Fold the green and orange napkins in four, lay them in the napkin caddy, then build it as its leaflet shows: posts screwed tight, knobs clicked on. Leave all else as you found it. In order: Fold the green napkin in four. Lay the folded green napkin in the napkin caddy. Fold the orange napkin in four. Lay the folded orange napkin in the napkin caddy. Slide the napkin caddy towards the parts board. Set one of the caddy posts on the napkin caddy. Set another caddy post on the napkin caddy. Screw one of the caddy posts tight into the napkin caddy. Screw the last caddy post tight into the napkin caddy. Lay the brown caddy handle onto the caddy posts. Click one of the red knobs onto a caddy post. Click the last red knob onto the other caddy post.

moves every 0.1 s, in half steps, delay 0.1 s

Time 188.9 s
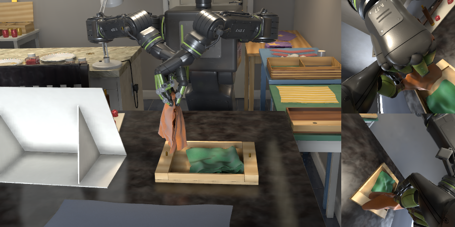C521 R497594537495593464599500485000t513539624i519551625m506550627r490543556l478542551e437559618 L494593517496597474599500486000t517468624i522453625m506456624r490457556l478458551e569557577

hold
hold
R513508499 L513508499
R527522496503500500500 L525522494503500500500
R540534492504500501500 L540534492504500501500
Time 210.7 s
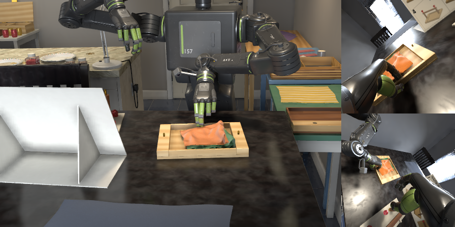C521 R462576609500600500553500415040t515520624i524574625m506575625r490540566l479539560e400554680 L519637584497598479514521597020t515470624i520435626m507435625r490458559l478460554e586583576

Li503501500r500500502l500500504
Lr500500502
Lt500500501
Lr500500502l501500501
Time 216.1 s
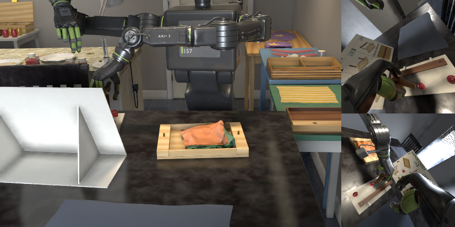C521 R413574614500600500537500407041t515519624i524575625m506576625r490540566l479539560e399565698 L441613591500600500596500529040t515481625i524426626m506426625r490460566l479461560e540564588

Lt500488500i500509500m500511500
Lt501492498i499505499m500504499r500500499l500500499
Lt502483494i498510497m499507497r500500497l500500498
Lt502478491i498513495m499509495l501500497
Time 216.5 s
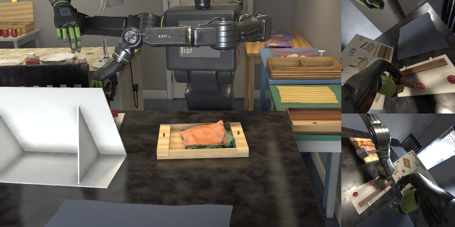C521 R413574614500600500537500407041t515519624i524575625m506576625r490540566l479539560e399565698 L441613591500600500596500529016t515468624i524437626m506438625r490460566l479461559e540564588

Lt502481493i498512496r500500497
Lt502481493i498514495m500509496r500500497l501499497
Lt502480493r500500497
Lr500500497l500500498
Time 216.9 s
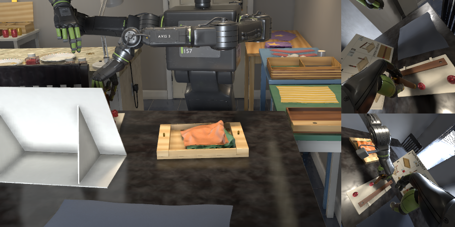C521 R413574614500600500537500407041t515519624i524575625m506576625r490540566l479539560e399565698 L441613591500600500596500529013t515467624i524438626m506439624r490460562l479461556e540564587

Lt502481493m500508497r500500497l500500498
L504490501t502482494i498512496m500507497l500500498e500490503
L504476501t502483494r500499498l500499498
L510460499r500499498
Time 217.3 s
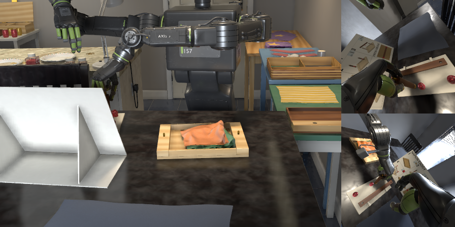C521 R413574614500600500537500407041t515519624i524575625m506576625r490540566l479539560e399565698 L441612591500600500596500529013t515467624i524438626m506439624r490460559l479460553e541562588

L521448496t502484495m500506498l500499499
L542440489r500499499l500499499
L568436480
R506498497 L581442476501494501500t502485495i498511497r499499499e569468473
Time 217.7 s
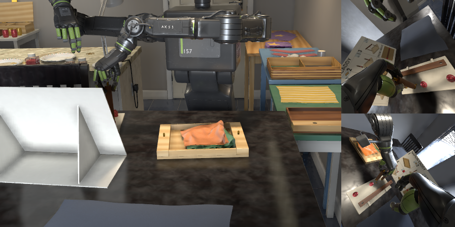C521 R413574614500600500537500407041t515519624i524575625m506576625r490540566l479539560e399565698 L445602590500600499596500529013t515467624i524438625m506439625r490459557l478459552e545558586

R511502492500498500500 L578456476501486501500r499499499e567472479
R516504487500496500500 L571476480501478499500t502486496i498510497m500505498r499499499e554478486
R517506483500496500500 L562490483501470499500r500498499e545478492
R517506480500496500500 L559496483501464499500t501487496
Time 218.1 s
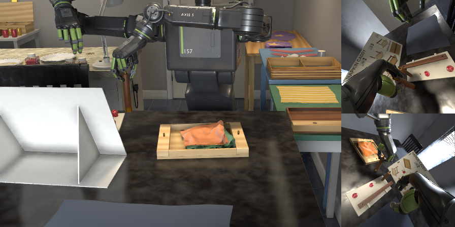C521 R414575612500600500538500408041t515519624i524575625m506576625r490540566l479539560e399565697 L461593585499600500593501538014t515467624i524438626m506439625r490458556l478458551e560552581

R518508479500494500500 L559498483500464500500t501488496i498509497m500504498
R521506479499494501500 L559498483500464500500m500504499
R521506479499496501500 L559498483500462500500t502489497
R521506479500496500500 L559498483501462499500t502488497
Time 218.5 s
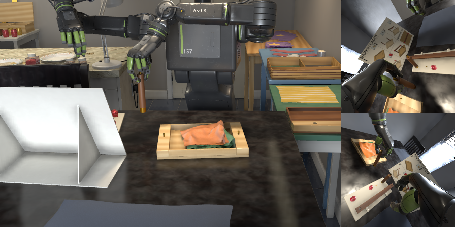C521 R418577607500600500542500409041t515519624i524575625m506576625r490540566l479539560e399563692 L475593580499600500577501564014t514468624i524438626m506439625r490457556l478458551e571548579

R520508480500494500500 L559498483500464497500
R518508479 L559498483499464499500e528482503
R518506479500496500500 L559498483500464500500e528484503
R521506479500494500500 L559496483500464500500t502489496i499508497m500503498e528486503
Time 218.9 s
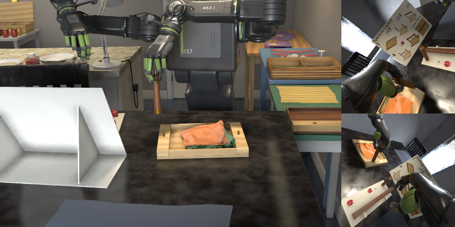C521 R422579602500600500545500411041t515519624i524575625m506576625r490540566l479539560e399562688 L487594576500600500556500583014t515468624i524438626m506439625r490457556l478458551e578545580

R521506479e501488482 L561498482500464500500t502490497m500503499
R521506479500496500500 L559498483500462500500m500502499
R520504477497494500500 L559498483501462499500t502487496i498509497m500504498
R520508480499494501500 L559498483501464499500t502485495i498510497m500505498
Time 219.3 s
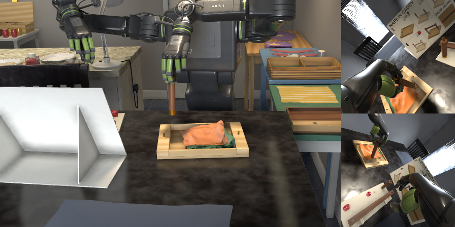C521 R426581597500600500548500412041t515519624i524575625m506576625r490540566l479539560e399560684 L500594572499600500531500595014t515468624i524438625m506439625r490457556l478458551e585543580

R520508480500496500500 L559498483500464500500t502484495
R521506479500496500500 L559498483500462500500
R520506477500494500500 L559498483500464500500e523490506
R520506477500494500500 L559498483499464499500
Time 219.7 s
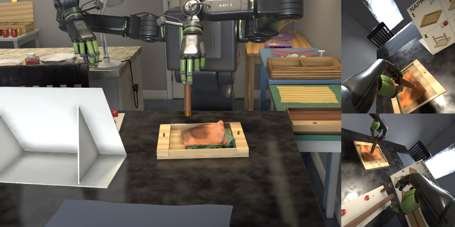C521 R429583592500600500552500414041t515519624i524575625m506576625r490540566l479539560e400559679 L512594568499600500504500600014t515468624i525438626m506439625r490457556l478458551e591542581

R520506480500496500500 L559498483499464499500t502485496
R521510479499496501500 L564500482501466499500
R523516475499494501500 L571500480501472499500
R526526469500494500500 L582504478500480500500t502487496
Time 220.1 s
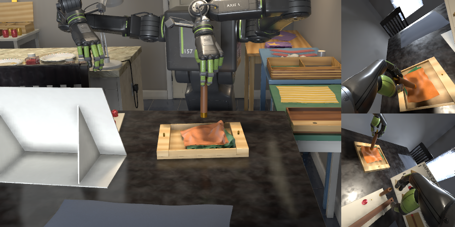C521 R433585586500600500555500416041t515519624i524575625m506576625r490540566l479539560e400558673 L525594564500600500478500598014t515468624i525438626m506439625r490457556l478458551e598543582

R526536463499494499500 L593510472500490500500t502488496i498509497m500504498e582516517
R526540463499494499500 L595512471t502489497m500503499e588518523
R523534472500494500500 L581508476t502490497e572516524
R516520482 L554504486e548514517
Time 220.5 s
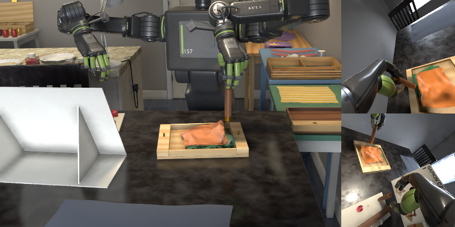C521 R438592579500600500558500419041t515519624i524575625m506576625r490540566l479539560e401559668 L542596558500600500471500596014t515468624i525438626m506439625r490457556l478458551e612546585

R507510493 L524500496
R500500500 Li498508497
hold
hold
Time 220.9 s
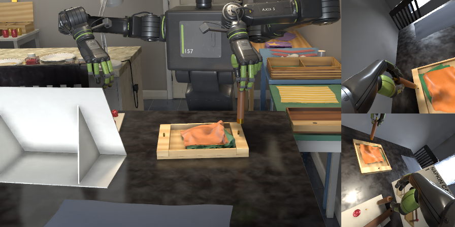C521 R440595576500600500559500420041t515519624i524575625m506576625r490540566l479539560e402559665 L549597556500600500472500596014t515468624i524438625m506439625r490457556l478458551e618547587

Lt502488496i498509497
R503502503 Lt502486496i498510497m500504498
R497526503
R494552503 Lt502485496m500505498
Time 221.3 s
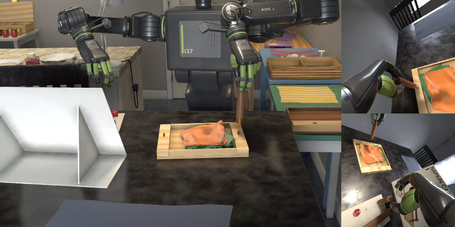C521 R439596577500600500559500420041t515519624i524575625m506576625r490540566l479539560e401560665 L549597556500600500472500596014t515468624i524438625m506439625r490457556l478458551e618547587

R497556503e497512506
R499548501e499510501 Lt502486495
R501542501
R503540503 Lt502488496m500504499
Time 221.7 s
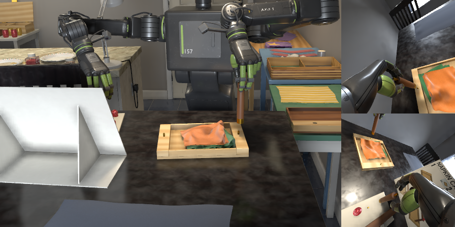C521 R438608577500600500559500420041t515519624i524575625m506576625r490540566l479539560e401563666 L549597556500600500472500596014t515468624i524438626m507439625r490457556l478458551e618548587

R503524503
Lt502486496m499505498
hold
Lm500504498
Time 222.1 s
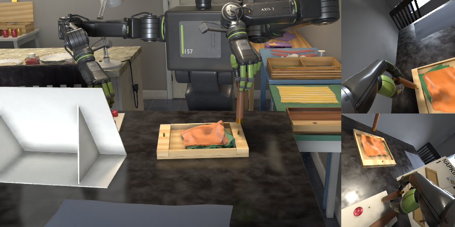C521 R438613577500600500559500420041t515519624i524575625m506576625r490540566l479539560e401565666 L549597556500600500472500596014t515468624i524438626m506439625r490457556l478458551e618548587

Rt500506500i500495500m500494500
Rt500512500i500489500m500488500
R501498501t500512500i500489500m500488500
Rt500504500i500495501m500499500
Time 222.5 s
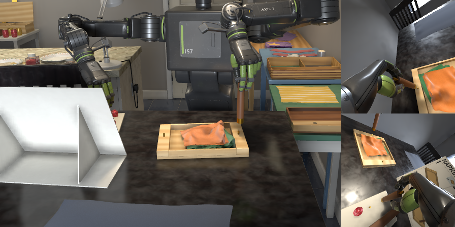C521 R438613577500600500559500420026t515527625i524568625m506567626r490540566l479539560e401565666 L549597556500600500472500596014t515468624i524438626m506439625r490457556l478458551e618548587

Rt501508498i499496499m500496498r500500499l500500499
Rt502520493i498491497m500489496r500500497l500500497
Rt503530487i498485494m499483493
Rt503529487i498486495m499484493r500500497l501500497
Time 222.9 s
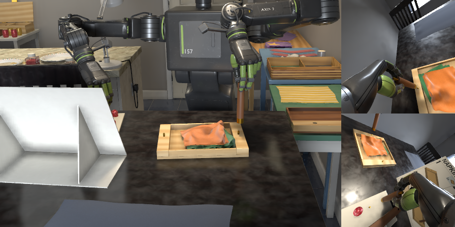C521 R438613577500600500559500420014t516534623i523562625m506563625r490540564l479539558e401565666 L549597556500600500472500596014t515468624i524438626m506439625r490457556l478458551e618548587

Rr500500497l501501498
Rm500484493l501501498
Rr500500497l500500498
Rt501520492i499491497m500487495l500500498
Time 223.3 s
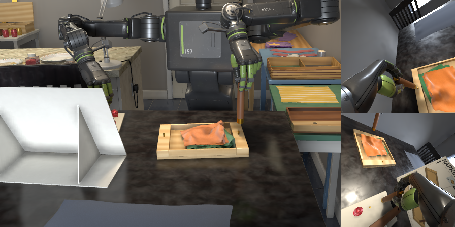C521 R438613577500600500559500420013t516535623i523562624m506563625r490540560l479540555e401565666 L549597556500600500472500596014t515468624i524438626m506439625r490457556l478458551e618548587

Rt501516494i499493498m500489496r500501497l500500498
R501494501t500515495m500490496l500501498
R501484501t500514495i499494498r500501498l500501498
R503470503r500501498
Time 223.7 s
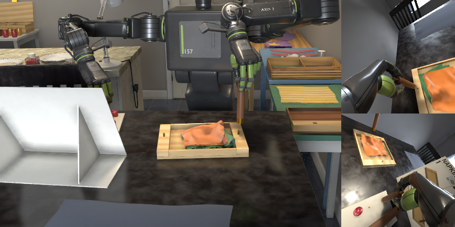C521 R438612577500600500559500420014t515534623i524562625m506563625r490541557l479541552e401564666 L549597556500600500472500596014t515468624i524438626m506439625r490457556l478458551e618548587

R508456500t500514495l500501499
R517442497t500516494i499493498r499501499
R533432490500498500500t501520493i498492498m500488495r499501500
R550432485500494500500t502523491i498490497m500486494e516464465
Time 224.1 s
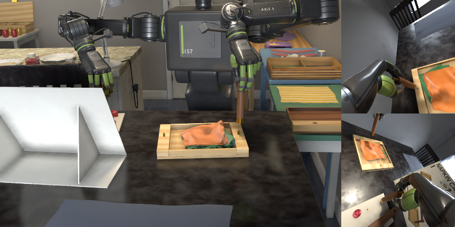C521 R440603576500600500560500420013t515534623i524562624m506563625r490542556l478542551e401562665 L549597556500600500472500596014t515468624i524438626m506439625r490457556l478458551e618548587

R565450478500486500500t502524490i498489496m500485493r500501500
R576470475500478500500
R585488472500472500500t501522491i498490497m500486494
R586496471500468500500
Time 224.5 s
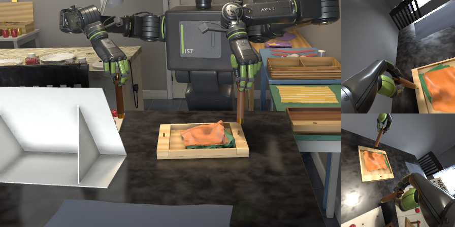C521 R455594570500600500569500428013t515534623i524561625m506563625r490543556l478542551e406556655 L549597556500600500472500596014t515468624i524438626m506439625r490457556l478458551e618547587

R588500469500468500500
R589500471497468500500t501521492i499491497m499487494e547496428
R591504472497472500500t501520493i499492497e551496429
R588508472500480500500t501519493m499487495e551500438
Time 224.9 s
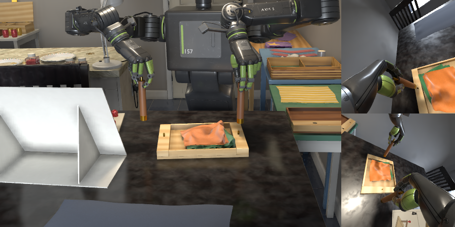C521 R476594562500600500586500448013t515534623i524561625m506563625r490543556l478542551e417555637 L549597556500600500472500596014t515468624i524438626m506439625r490457556l478458551e618547587

R575512476500488500500t501518493i498493497m499488495e545502449
R557512480
R530506490499500499500i499493498
Rt501520492i499492497m500487494
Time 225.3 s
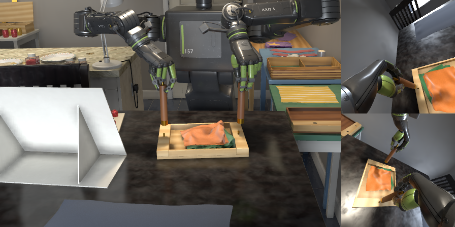C521 R489597558499600500588501453013t515534623i523562624m505563625r490543556l478542551e424556629 L549597556500600500472500596014t515468624i524438626m506439625r490457556l478458551e618547587

Rt501521492i499491497m500486494
hold
hold
hold
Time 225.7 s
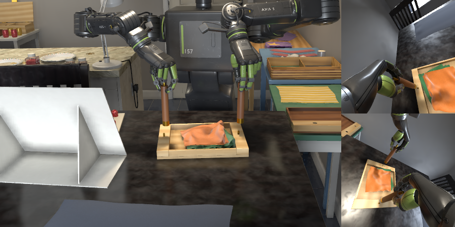C521 R489597558500600500588500453013t515534623i524561624m506563625r490543556l478542551e424556628 L549597556500600500472500596014t515468624i524438626m506439625r490457556l478458551e618547587

hold
R497498503
hold
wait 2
R496508507 L496508507
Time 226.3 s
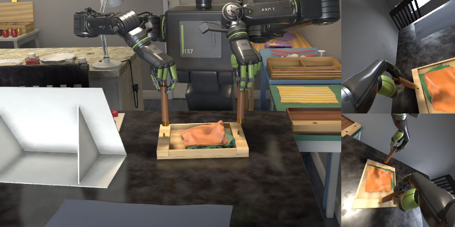C521 R488597558500600500588500453013t515534623i524561624m506563625r490543556l478542551e424556629 L549597556500600500472500596014t515468624i524438626m506439625r490457556l478458551e618547587

R490518510 L494518511
R490526510t501520493i498492498 L493524510
R493524507 L496522507
R497514506 L499514504
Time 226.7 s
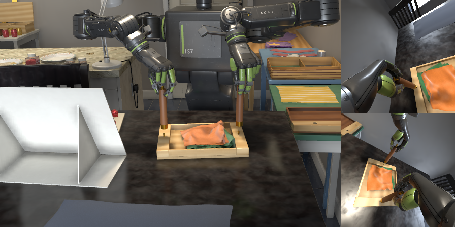C521 R487602559500600500588500453013t515534623i524561625m506563625r490543556l478542551e422559630 L548601557500600500472500596014t515468624i524438626m506439625r490457556l478458551e617549586

hold
Rt501518493i499493497m500488494
Rt501517494i499494498m500488495
Rt500516494
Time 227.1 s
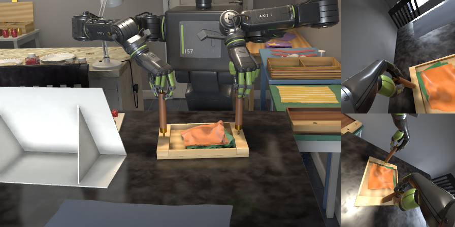C521 R487603559500600500588500453013t515534624i523561625m506563625r490543556l478542551e422559630 L548603558500600500472500596014t515468624i524438626m506439625r490457556l478458551e617550586

Rt500517494
L497498503
hold
L497498503
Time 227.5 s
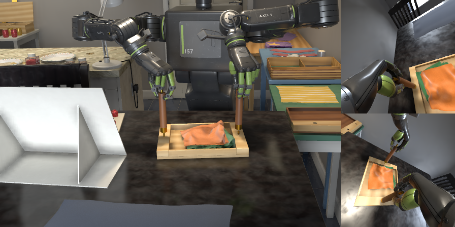C521 R487603559500600500588500453013t515534624i524562625m506563625r490543556l478542551e422559630 L548603558500600500472500596014t515468624i524438626m506439625r490457556l478458551e617550586

hold
hold
hold
R499500501 L500500503
R499504501 L500502503
